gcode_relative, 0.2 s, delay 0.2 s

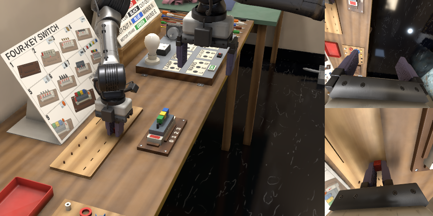R 367 -326 827, 0 0 -100, 0 100 0, 15. L 477 -39 1141, 0 0 -100, 0 100 0, 94. Base. Camera 1263 150 1528, -80 -29 -53, -35 94 0

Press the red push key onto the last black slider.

T1 G91 G1 X0.0 Y-0.1 Z20.4 A0.0 B0.0 C0.0 S0.5
